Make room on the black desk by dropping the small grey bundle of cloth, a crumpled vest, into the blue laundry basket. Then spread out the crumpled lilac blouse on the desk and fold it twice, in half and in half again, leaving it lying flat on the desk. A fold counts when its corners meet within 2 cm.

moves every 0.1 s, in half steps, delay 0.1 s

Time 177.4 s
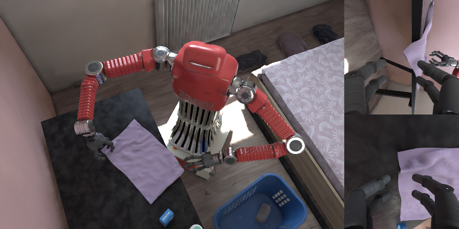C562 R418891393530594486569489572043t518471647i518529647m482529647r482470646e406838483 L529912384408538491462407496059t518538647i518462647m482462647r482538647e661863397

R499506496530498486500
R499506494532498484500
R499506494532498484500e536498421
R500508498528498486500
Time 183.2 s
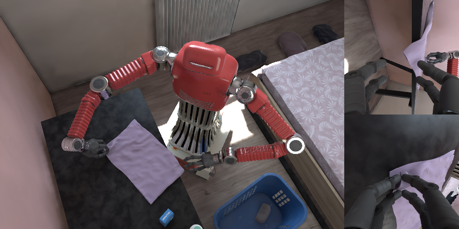C562 R414898400548585522560450562000t518492648i518508648m482505648r482495648e414841464 L529912384408538491462407496059t518538647i518462647m482462647r482538647e661863397

Rt500530481i500460472m500464473r500536473
Rt500529482m500464474r500535474
Rr500535475
hold
R500498500
R498498500
R496496499
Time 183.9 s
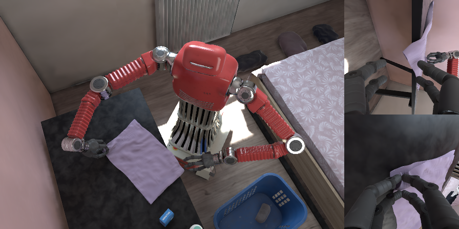C562 R414898399548585522560450562000t518493648i518507648m482505647r482495647e414841464 L529912384408538491462407496059t518538647i518462647m482462647r482538647e661863397

R494496497
R489496495
R487496496
R485496496
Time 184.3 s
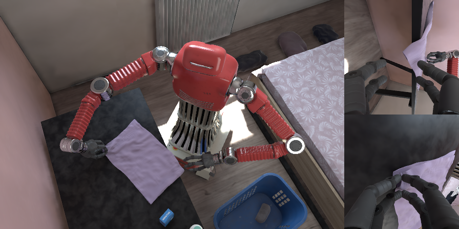C562 R412898398548585522560450562000t518493648i518507648m482505647r482495647e415841462 L529912384408538491462407496059t518538647i518462647m482462647r482538647e661863397

R487496496
R490496497
R494496499
R496496499
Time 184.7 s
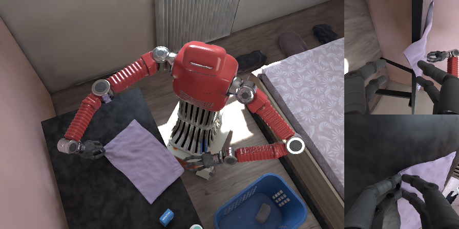C562 R409898398548585522560450562000t518493648i518507648m482505647r482495647e417841458 L529912384408538491462407496059t518538647i518462647m482462647r482538647e661863397

hold
hold
hold
hold
L501490504496502499500
